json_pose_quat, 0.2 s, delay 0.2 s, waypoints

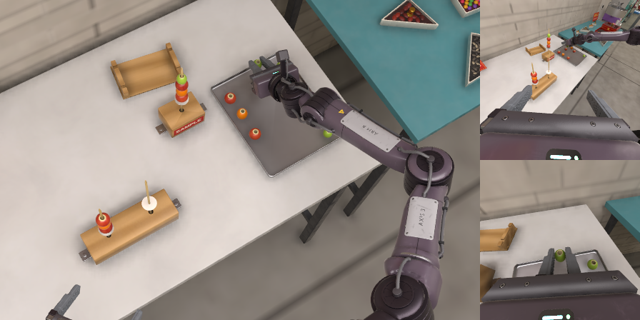R 661 -611 895, 76 -37 -54, -43 -90 0, 21. L 488 100 1174, 21 -81 -55, -95 -29 8, 110. Base. Camera 253 191 2405, 17 -35 -92, -78 -62 9
{"right": {"position": [0.661, -0.611, 0.895], "rotation": [0.107, 0.856, -0.195, 0.467], "gripper": 0.021}, "left": {"position": [0.488, 0.100, 1.174], "rotation": [0.310, 0.718, -0.507, 0.362], "gripper": 0.110}, "base": [0.000, 0.000, 0.000]}

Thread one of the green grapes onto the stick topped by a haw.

{"right": {"position": [0.639, -0.552, 0.935], "rotation": [0.105, 0.856, -0.196, 0.466], "gripper": 0.019}, "left": {"position": [0.488, 0.101, 1.174]}, "base": [0.001, 0.000, 0.000]}
